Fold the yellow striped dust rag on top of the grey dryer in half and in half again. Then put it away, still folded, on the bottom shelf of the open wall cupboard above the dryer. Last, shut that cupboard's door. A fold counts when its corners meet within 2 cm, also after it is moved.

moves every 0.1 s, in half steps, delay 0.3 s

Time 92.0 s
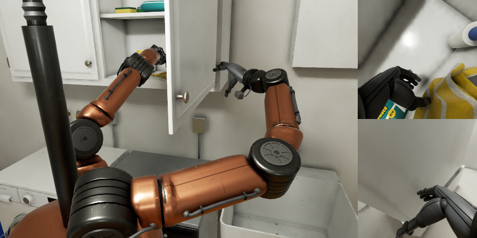C519 R539549470456557569468418548081t513489603i518589604m503589606r489590602e547572362 L489555598517581556477559422040t513487604i518434605m503434605r489435602e463540478

L499488498
L495480488
L492466477
L487458467
L480464448505508497500e475412446
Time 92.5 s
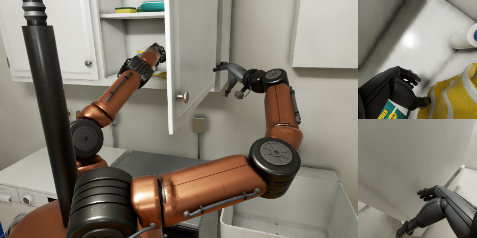C519 R539549470456558569468418548081t513489603i518589604m503589606r489590602e547572362 L489553599517581556477559422040t513487604i518434605m503434605r489434602e463542480

L474480434507514496500e443390434
L485494447505512497500e447424453
L492502477
L501508498499502502500
hold
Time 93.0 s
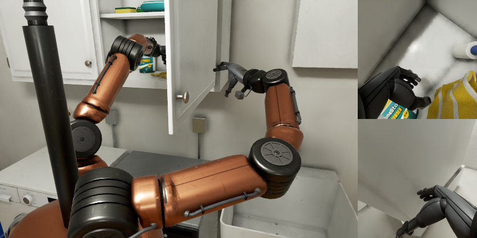C519 R539549470456557569468418548081t513489603i518589604m503589606r489590602e547572362 L485543587522578558474562426040t513487604i518434605m503434605r489434602e457524468

L499504498
hold
hold
L492506479502506499500
L485508454505512497500e452456465
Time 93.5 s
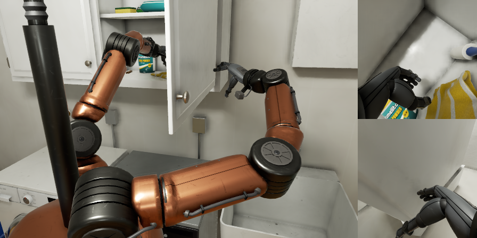C519 R539549470456557569468418548081t513489603i518589604m503589606r489590602e547572362 L485544586523579558472562426040t513487604i518434605m503434605r489434602e454521466

L477508437507516496500e453452454
L473508423508520494500e440452450
L470508412510524495500
L468510407512526495500
L466512404510526495500
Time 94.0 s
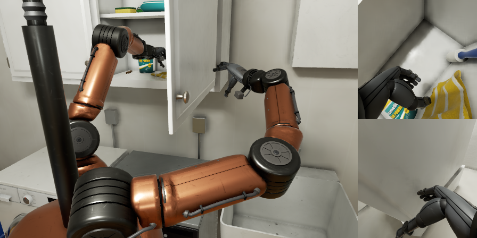C519 R539549470456557569468418548081t513489603i518589604m503589606r489590602e547572362 L482544576530575558467566432040t513487604i518434605m503434605r489434602e447514460

L461520409511528493500
L453528415511530493500
L443538426507520496500
L432550442502506501500
L425560456499496502500
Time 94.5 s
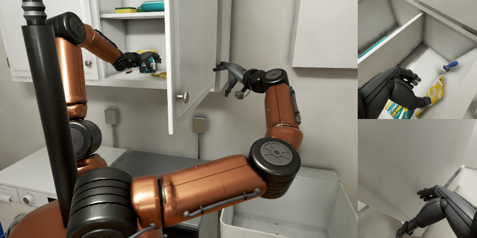C519 R539549470456557569468418548081t513489603i518589604m503589606r489590602e547572362 L473546551549567557458575449040t513487604i518434605m503434605r489434602e416506449

L421568472499494504500e440522478
L420572480497494503500e446524486
L419574484496494501500e455522489
L419574484498494501500
L420574482497494503500
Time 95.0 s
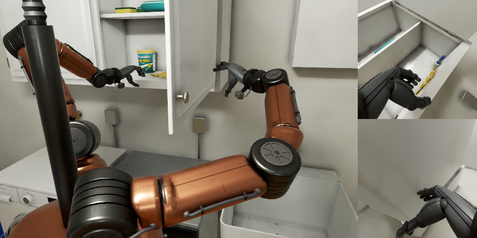C519 R539549470456557569468418548081t513489603i518589604m503589606r489590602e547572362 L454561538550566557456575451040t513487604i518434605m503434605r489434602e391512442

L420572482497494503500
L420572482498494501500
L417574483498494501500
L417574483497494503500
L419572484497492503500
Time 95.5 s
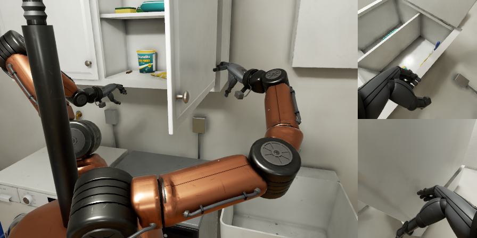C519 R539549470456557569468418548081t513489603i518589604m503589606r489590602e547572362 L431580534545568558458573446040t513487604i518434605m503434605r489434602e379519441

L420572482498492501500
L420572482498494501500
L420572482495494503500e472534487
L418572481495494503500e476532489
L418572481498492501500e475538486
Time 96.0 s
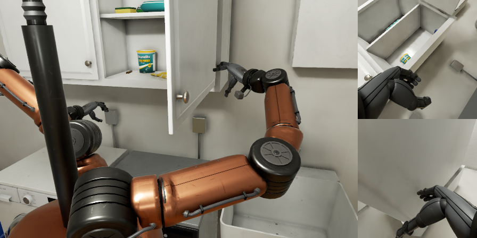C519 R539549470456557569468418548081t513489603i518589604m503589606r489590602e547572362 L409599529541570559461572442040t513487604i518434605m503434605r489434602e365533437

L420570482498492501500
L420570482497494503500
L420572482497494503500
L420572482498492501500
R498504501500498500500 L420572482498492501500
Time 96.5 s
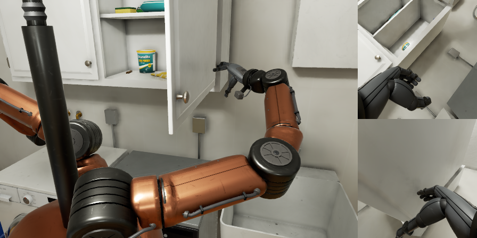C519 R539549470456557569468418548081t513489603i518589604m503589606r489590602e547572362 L387618524536572559463569438040t513487604i518434605m503434605r489434602e357546434

R491506503500496500500 L420572482497494503500
R488506505500494500500 L431562485498494501500
R488506505500494500500 L449546489
R493504504500496500500 L471528493499498502500
hold
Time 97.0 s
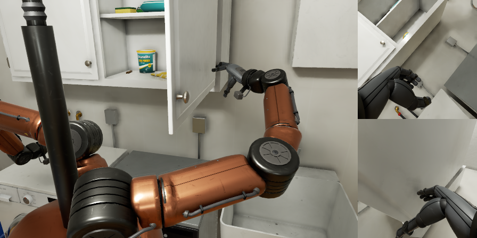C519 R537550471454558568467418547081t513489603i518589604m503589606r489590602e546573363 L365637519531574560466567434040t513487604i518434605m503434605r489434602e351561432

L498502499
hold
hold
R498502499
hold
L501500502
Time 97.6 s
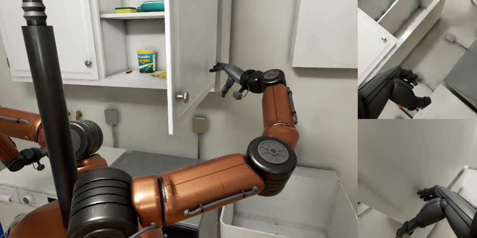C519 R536550471453558567466418547081t513489603i518589604m503589606r489590602e546573364 L359642518530574560467567434040t513487604i518434605m503434605r489434602e350566432

hold
hold
hold
R501504498 L500504500
R501516498e499508502 L500516500e501502502
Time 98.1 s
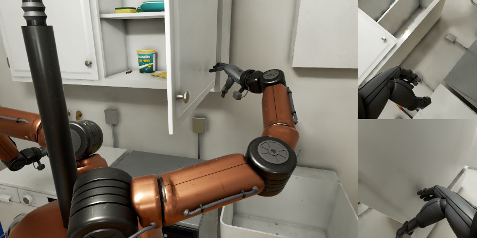C519 R536550471453558567466418547081t513489603i518589604m503589606r489590602e546573364 L359641519530574560467567434040t513487604i518434605m503434605r489434602e350566432

R500532500e499524502 L498532499e501520502
R500546500e500534500 L500546500e500534500
R500546500e500534500 L500546500e501536498
R498544499e499534502 L500544500e501534498
R498540499e499532502 L498540499e502528499
R501526498e497524503 L500526500e502516499
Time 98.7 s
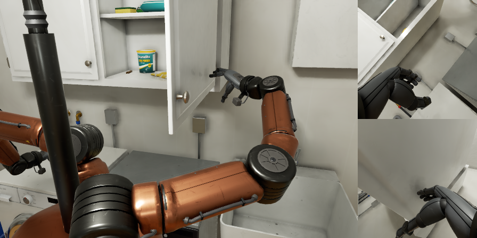C519 R536556471453558567466418547081t513489603i518589604m503589606r489590602e546579364 L359647519530574560467567434040t513487604i518434605m503434605r489434602e350572433

L500510500
hold
hold
hold
hold
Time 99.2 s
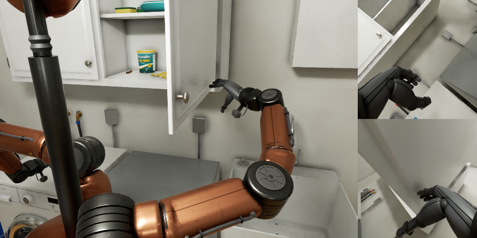C519 R536564471453558567466418547081t513489603i518589604m503589606r489590602e546587364 L359655519530574560467567434040t513487604i518434605m503434605r489434602e350580432

R495504503
R489506503500502500500
R477504506500504500500
R467504507500506500500
R459504511500508500500
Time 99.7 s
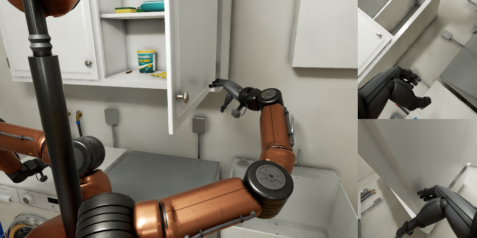C519 R535564471453558567466418547081t513489603i518589604m503589606r489590602e546587364 L359655519530574560467567434040t513487604i518434605m503434605r489434602e350580432

R452504515500510500500
R446504519500512500500
R442504524500512500500
R436502531500514500500
R432502538501516498500
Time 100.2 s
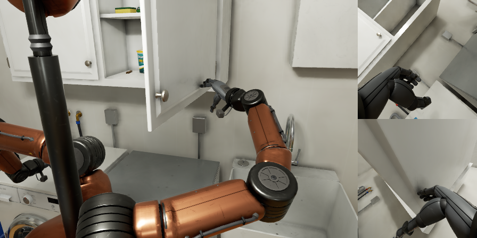C519 R526564474458557570470418549081t513489603i517589604m503589606r489590602e547586361 L359655519530574560467567434040t513487604i518434605m503434605r489434602e350580432

R432502544501516498500
R437502550500518500500
R442502553500518500500
R448502553500518500500
R452502556500518500500
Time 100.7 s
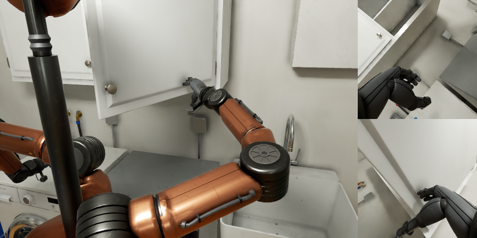C519 R509564485468557576477418553081t513489603i518589604m503589606r489590602e545575363 L359655519530574560467567434040t513487604i518434605m503434605r489434602e350580432

R457500560500518500500
R462500564500518500500
R466500565500518500500
R471500567501518498500
R476500566502518499500
